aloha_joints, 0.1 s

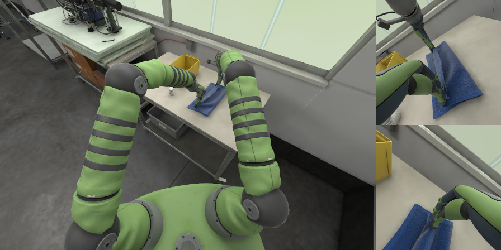R joints -11 63 -36 58 -12 35 45, 848 -356 841, -6 4 -100, 77 -64 -7, 0, tips 14 32 146, 24 43 141, 8 46 144. L joints -34 60 -6 79 -18 19 4, 677 -167 839, -5 4 -100, -77 64 7, 0, tips 15 -31 146, 22 -38 142, 9 -44 144. Torso joints 418. Camera 46 -12 1520, 56 -8 -82, -14 -99 0
[-0.585, 1.055, -0.099, 1.374, -0.315, 0.336, 0.062, 0.00, 0.015, -0.031, 0.146, 0.022, -0.038, 0.142, 0.009, -0.044, 0.144, -0.200, 1.092, -0.635, 1.019, -0.214, 0.614, 0.779, 0.00, 0.014, 0.032, 0.146, 0.024, 0.043, 0.141, 0.008, 0.046, 0.144, 0.418]

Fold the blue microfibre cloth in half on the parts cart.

[-0.586, 1.054, -0.099, 1.372, -0.315, 0.338, 0.062, 0.00, 0.017, -0.050, 0.145, 0.021, -0.039, 0.139, 0.007, -0.044, 0.142, -0.200, 1.092, -0.635, 1.018, -0.214, 0.616, 0.778, 0.00, 0.016, 0.050, 0.145, 0.022, 0.043, 0.139, 0.006, 0.047, 0.141, 0.418]
